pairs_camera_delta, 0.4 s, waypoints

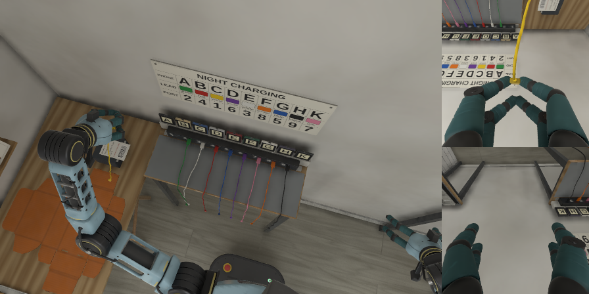R 555 244 969, 16 -24 96, -96 -26 9, 112, tips 19 -66 131, 19 66 131, -19 66 131, -19 -66 131. L -285 -72 881, 18 -34 92, -96 -26 9, 9, tips 18 12 129, 19 -13 130, -19 -3 130, -19 6 130. Base. Camera 2227, 0 -33 -94

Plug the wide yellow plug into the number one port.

R: position x=+0 y=+0 z=+0 rotation rx=+0.0 ry=-0.1 rz=+0.0 thumb thumb_x=+0 thumb_y=+0 thumb_z=+0 index index_x=+0 index_y=+0 index_z=+0 middle middle_x=+0 middle_y=+0 middle_z=+0 ring ring_x=+0 ring_y=+0 ring_z=+0 | L: position x=+35 y=+73 z=+148 rotation rx=-9.5 ry=-2.3 rz=+0.7 grip=-9 thumb thumb_x=+0 thumb_y=-20 thumb_z=-10 index index_x=+0 index_y=+34 index_z=-22 middle middle_x=+0 middle_y=+32 middle_z=-25 ring ring_x=+0 ring_y=-31 ring_z=-23 | base forward=+0 left=+0 turn_left=+0.0
